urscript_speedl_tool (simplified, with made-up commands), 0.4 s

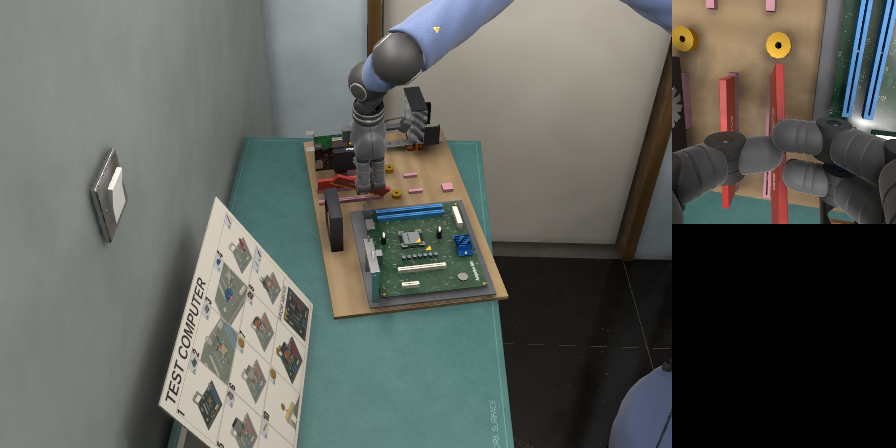R 31 1060 1315, -2 99 14, 14 14 -98, 0, tips 0 -12 160, 15 2 156, -15 10 159. Base. Camera 1939, -2 67 74, 100 3 0

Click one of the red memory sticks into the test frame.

speedl(in_tool([0.161, 0.095, -0.031, -0.14, -0.02, 0.03]), a=5)
rq_move(255)
set_thumb([0.000, 0.003, -0.001])
set_index([0.000, -0.003, 0.000])
set_middle([0.000, -0.002, 0.000])
set_base([0.000, 0.000, 0.000])
